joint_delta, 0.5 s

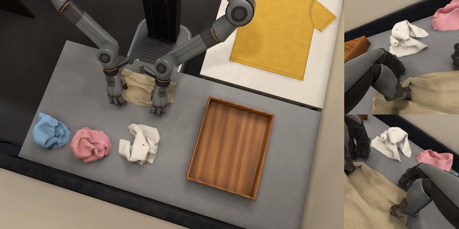R joints 41 26 -87 75 1 -38 97, 539 34 21, 0 20 -98, 98 17 3, 57, tips 17 10 124, 27 83 124, 6 84 125, -16 84 121. L joints 31 49 -82 87 -10 -44 128, 543 179 22, 15 -23 -96, -92 -38 -5, 41, tips 17 -18 124, 26 -75 124, 6 -75 124, -15 -76 121. Torso joints 820. Base. Camera 787 349 1165, -19 -6 -98, -30 95 0

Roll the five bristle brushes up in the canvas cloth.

R512495498490527503486483t500507500i500490500m500490500r500490500 L508500500495524508487485t500493500i500507500m500508500r502512500 B500500500
